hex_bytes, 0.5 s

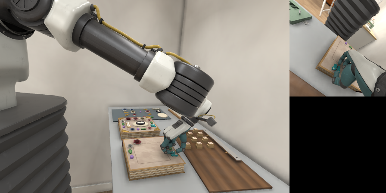R 132 357 544, 0 100 0, -97 0 -25, 13, tips 18 27 106, 18 66 107, 6 45 63, -10 43 56, -22 42 51. Base. Camera 398, 1 23 97, 100 -5 0

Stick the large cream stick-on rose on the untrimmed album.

80180F5A78077E5801BD17F77A480D7F88608008007F08708057D285D8027E385A800800800
